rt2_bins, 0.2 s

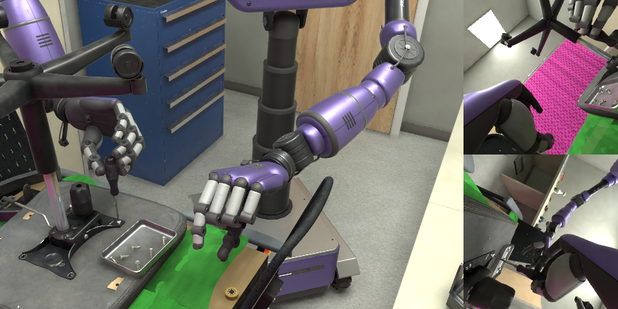R 530 -661 909, 97 -9 -20, 11 99 7, 26, tips 26 55 218, 37 106 219, 7 108 219, -21 102 213, -48 106 191. L 812 -474 846, 55 -51 -66, -27 64 -72, 45, tips 27 -33 218, 27 -132 220, 11 -76 130, -17 -70 116, -37 -68 104. Camera 1647 -705 1605, -81 26 -52, 29 96 2

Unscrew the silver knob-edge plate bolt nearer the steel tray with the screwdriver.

0 128 127 128 129 129 163 239 128 128 128 128 128 128 128 128 128 128 128 128 128 128 128 128 128 128 128 128 128 187 128 128 128 128 128 128 128 128 128 128 128 128 128 128 128
